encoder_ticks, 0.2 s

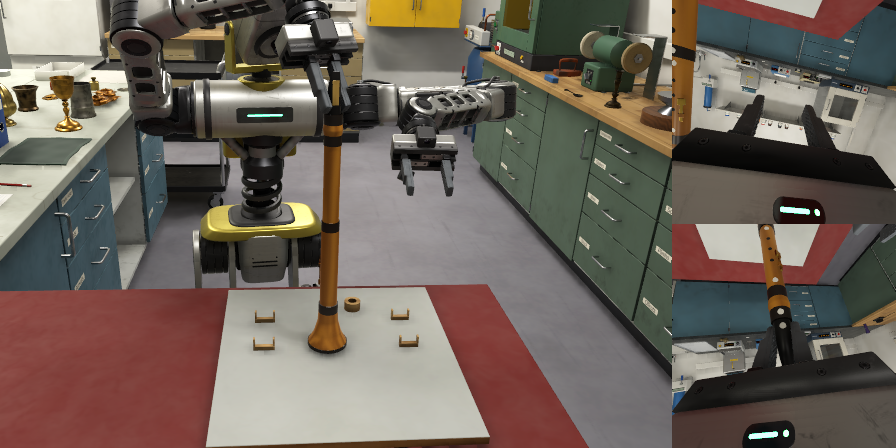R joints 131 5 -94 70 98 -78 53, 520 66 438, 62 19 -76, -28 96 1, 20. L joints 113 78 -106 138 -146 52 -107, 485 239 286, 93 -16 -34, 17 99 0, 54. Torso joints 469. Camera 1434 -117 643, -90 19 -39, 19 98 3
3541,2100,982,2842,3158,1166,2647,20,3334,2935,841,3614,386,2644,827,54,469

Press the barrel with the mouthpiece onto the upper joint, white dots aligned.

3541,2102,975,2851,3159,1173,2653,0,3333,2935,841,3615,384,2644,828,54,469
